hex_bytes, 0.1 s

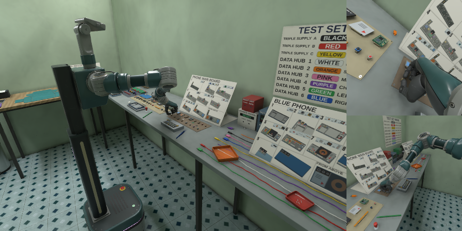R -41 554 1324, 2 100 6, 82 -5 57, 0, tips 18 37 106, 19 57 108, 6 44 74, -10 40 66, -22 39 60. Base. Camera 565, -2 39 92, 100 5 0

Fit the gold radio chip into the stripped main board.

803800815800800800FF8800800800800800800800800800800800800800800800800800800
